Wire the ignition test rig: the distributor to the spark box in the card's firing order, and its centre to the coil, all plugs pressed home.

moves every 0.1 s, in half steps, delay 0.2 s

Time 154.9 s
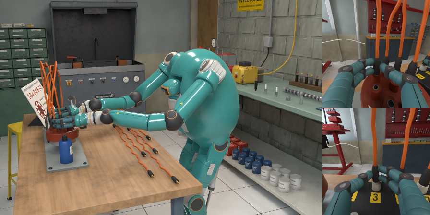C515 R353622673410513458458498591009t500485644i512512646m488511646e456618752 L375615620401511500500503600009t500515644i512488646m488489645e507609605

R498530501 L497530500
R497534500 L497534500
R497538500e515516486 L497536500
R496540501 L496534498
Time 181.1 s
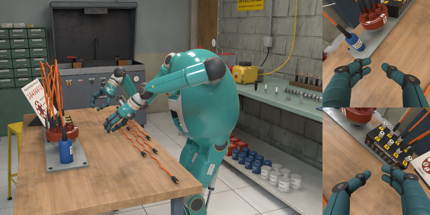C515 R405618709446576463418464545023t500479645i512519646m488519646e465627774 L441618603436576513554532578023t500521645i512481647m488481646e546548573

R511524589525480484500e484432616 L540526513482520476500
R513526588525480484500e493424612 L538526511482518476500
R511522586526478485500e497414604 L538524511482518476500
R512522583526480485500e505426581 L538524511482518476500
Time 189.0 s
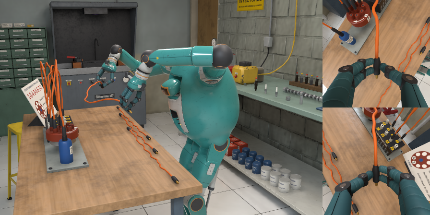C515 R407592748466578448406473521010t500485644i512513646m488512646e468586827 L457592610455588513562520576010t500516645i512488646m488489646e553537575

R488448457467518509500 L471448504517480520500
R489462438469520508500 L462462516516478518500
R491478420470522507500e469530455 L451476531515476516500
R490488406472524506500t500518492i500483492m500485493e462536441 L443486544515474516500
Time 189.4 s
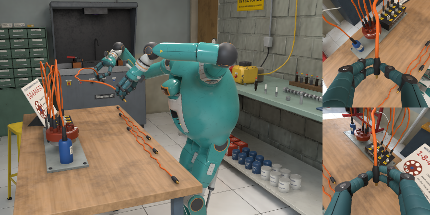C515 R405579739454562436412476540010t500485644i512513646m488512646e465590823 L451579609441579516547518587010t500516645i512488646m488489646e557536576

R491492400472526506500t500517492e458536429 L440492550515474516500
R492492399473526507500t500519491i500482491m500484492e457540418 L439492552513474518500
R494492398472526506500t500522489i500480490m500482491 L439494552515472516500t500479490i500516493
R492492399470526507500t500524487i500478489m500480490 L439492552515472516500t500476488i500519491m500518492
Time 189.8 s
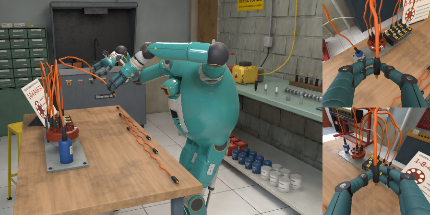C515 R402575720440546434422483560010t500485644i512513646m488512646e457596811 L439575618429569511527513595010t500516645i512488646m488489646e547535576

R492492399473524507500m500481491 L440494550515474516500t500477488i500518491e421500524
R486502404476522508500t500522489i500480490m500483492 L442500546511476519500t500479490i500516493m500516493e423508524
R474514417480520507500t500524488i500478489m500481491 L446510535510480520500t500477488i500519491m500519491e431530518
R458538434486514508500 L452532523507486522500t500474486i500521490m500521490e443558510
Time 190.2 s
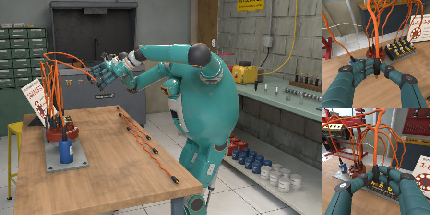C515 R400573697426530439435494576009t500486644i512513646m488512645e449606787 L425573629419559502506505600010t500515645i512488646m488489646e530536580

R444556447493510508500 L457548509499492526500t500477488i500519491m500519491e457584502
R433568457495506506500 L461556504497496527500t500474486i500521490m500521490e467606499
R429574458498504507500 L461560501499498528500t500473485i500522489e474620502
R429574461498506507500 L460558500497498530500e483624507
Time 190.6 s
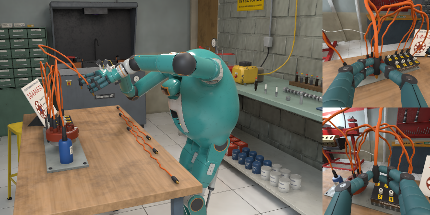C515 R392580681419520445444500583009t500486644i512513646m488512645e451613772 L414579634411545495495501600009t500515645i512488646m488489646e517547582

R430570460498506507500 L462558499494498529500m500522489e490628517
R430570460498504507500 L462558499496498528500e496630528
R430570462499504506500 L463560500497498527500e502630536
R437564469499504506500 L462552499497498522500e504614542
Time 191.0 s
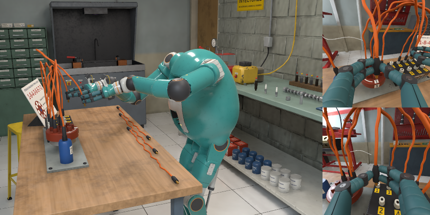C515 R377595671416515448448499585009t500486644i512513646m488512645e454618763 L405591635404526493493502600009t500515645i512488646m488489646e513574584

R447554475 L462546499498498514500e502596546
R456542481 L463538497e497570542
R465536486 L466534498e495550536
R474526489t500522489i500479490m500482492 L473524497498500501500t500478489i500518491m500518492e494534529
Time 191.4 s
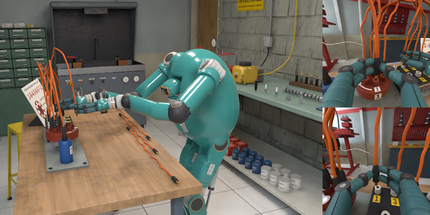C515 R364609663414511450449498586009t500486644i512513646m488512645e456618752 L397603635401511492492503600009t500515645i512488646m488489646e513598593

R484516495t500516493i500484492m500486494 L483516497t500481491i500516493m500516493e495522521
R493508498i500484493m500487495 L492508499
R497502500m500487494
hold
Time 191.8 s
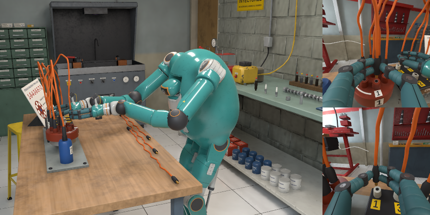C515 R358615660414511450450498586009t500486644i512513646m488512646e455616747 L391608634401510491492504600009t500515645i512488646m488489646e512606599

hold
hold
hold
L500498500
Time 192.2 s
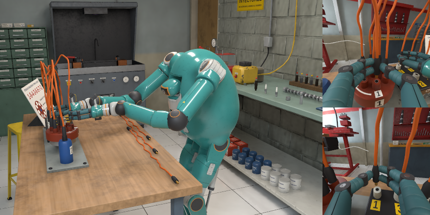C515 R358615660414511450450498586010t500485644i512513646m488512646e455616746 L390609634401510491492504600010t500515645i512488646m488489646e512607599

R498498501
L500498500
hold
hold
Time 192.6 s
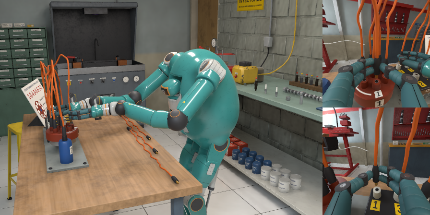C515 R357615660414511450450498586010t500485644i512513646m488512646e455616746 L390609634401510491492504600010t500515645i512488646m488489646e512607599

R502508503 L503504500500500497500
R504518505503502500500 L504510502e504510505
R501520502 L501512502500500497500e504518512
R498516497 L497514500e504520515
R496514495 L494512499e502518516
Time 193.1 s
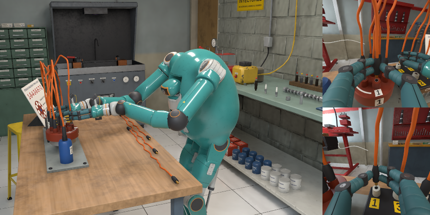C515 R358617661414511451450498587010t500485644i512513646m488512646e456617746 L391610634401511491492503600010t500515645i512488646m488489646e512607599

R498514497 L494516499e504520515
R497514500 L497516500e504520515
R498520501 L500522500t500479490i500518492m500518492e508522514
R500516500t500519491i500482491m500485493 L500522500t500476488i500520490m500520491
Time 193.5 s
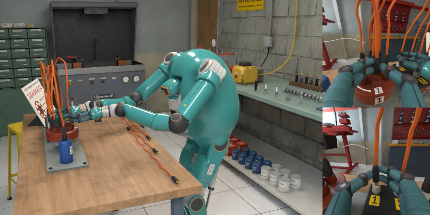C515 R357620660414511451450497587010t500485644i512513646m488512646e457617745 L390612634401512491492503600010t500515645i512488646m488488646e513612603

Rt500522489i500480490m500482492 Lt500474486i500522489m500522489
Rt500524488i500478489m500480491
hold
R497508500 L497508500
